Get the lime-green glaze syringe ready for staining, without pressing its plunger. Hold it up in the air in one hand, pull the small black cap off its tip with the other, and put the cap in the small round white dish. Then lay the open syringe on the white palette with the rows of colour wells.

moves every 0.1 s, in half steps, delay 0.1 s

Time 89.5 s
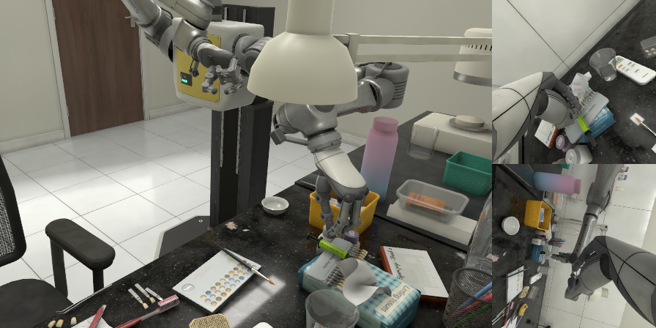C523 R490555484493547412599492488006t517535622i518567624m507547581r489543572e402481558 L544596410497600506438493578000t519450631i525441634m506444631r489455561e591544494

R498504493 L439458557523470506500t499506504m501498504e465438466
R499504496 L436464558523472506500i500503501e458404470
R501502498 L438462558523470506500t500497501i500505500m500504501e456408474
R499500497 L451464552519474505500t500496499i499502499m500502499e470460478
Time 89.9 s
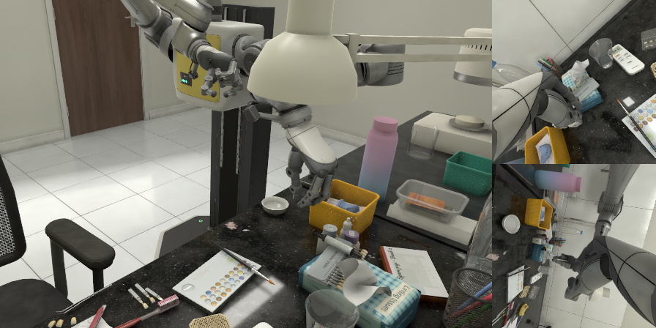C523 R489556482493547412599492488006t517535622i518567624m507547581r489543572e402482557 L532589421491598519425481563000t517457634i526442636m507442635r489457572e585533489

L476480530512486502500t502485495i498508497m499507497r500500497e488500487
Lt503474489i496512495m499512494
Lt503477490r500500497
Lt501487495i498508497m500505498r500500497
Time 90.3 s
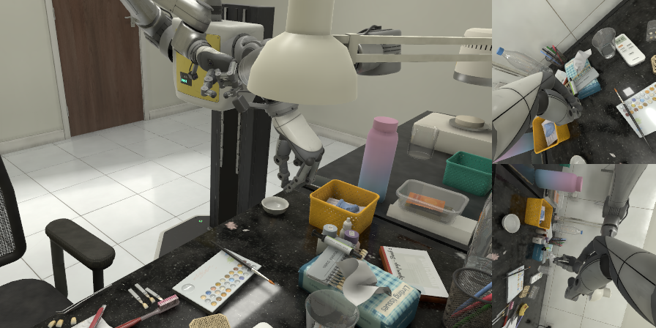C523 R489557482493547412599493488006t517535622i518567624m507547581r489543572e402483556 L527586426488596525420476554000t518451633i525443636m506448633r489457569e581527486

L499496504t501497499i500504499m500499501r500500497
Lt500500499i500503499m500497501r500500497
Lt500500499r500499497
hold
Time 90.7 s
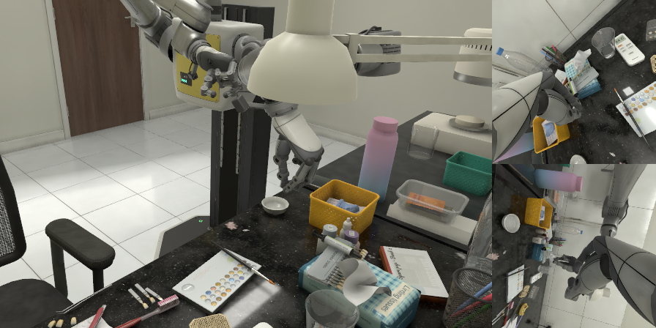C523 R489557482493547412599492488006t517535622i518567624m507547581r489543572e402483557 L527586426488596525420476554000t518454633i526443636m506446634r489456565e581527486

L501498503i500502499r500499499
L499500497497502501500
L498506487494504504500r500500501e500500500
L500512477492508505500m500500501e499490502
L500514466487512506500e499490502
